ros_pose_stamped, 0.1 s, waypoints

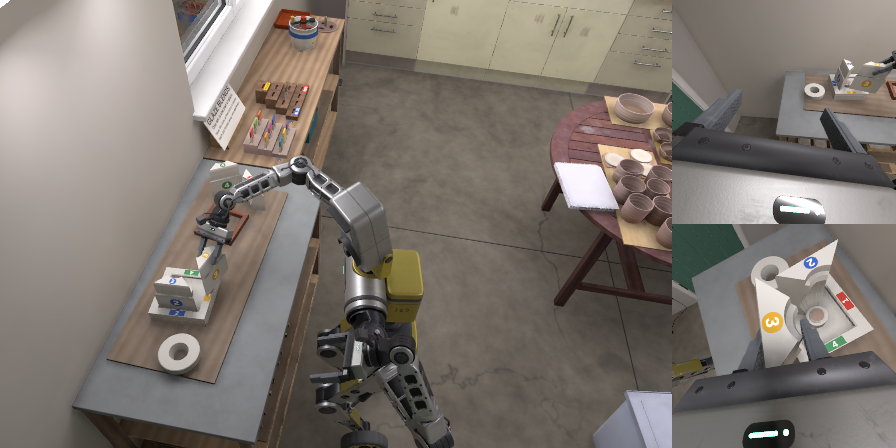R 574 -138 228, 29 64 -71, 91 -41 -1, 45. L 184 335 462, 93 -4 -36, -14 -96 -25, 110. Base. Camera 193 892 1613, -3 -66 -75, -100 0 4
right_pose: {position: {x: 0.5741, y: -0.1378, z: 0.2279}, orientation: {x: -0.778, y: -0.500, z: -0.319, w: 0.209}}
right_gripper: {position: 0.0446}
left_pose: {position: {x: 0.1839, y: 0.3346, z: 0.4623}, orientation: {x: -0.815, y: 0.131, z: -0.560, w: 0.065}}
left_gripper: {position: 0.1100}
base: {forward: 0.0000, left: 0.0000, turn_left: 0.000}

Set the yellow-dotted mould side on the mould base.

right_pose: {position: {x: 0.5899, y: -0.1183, z: 0.2226}, orientation: {x: -0.716, y: -0.583, z: -0.297, w: 0.244}}
right_gripper: {position: 0.0345}
left_pose: {position: {x: 0.1841, y: 0.3343, z: 0.4621}, orientation: {x: -0.815, y: 0.131, z: -0.560, w: 0.065}}
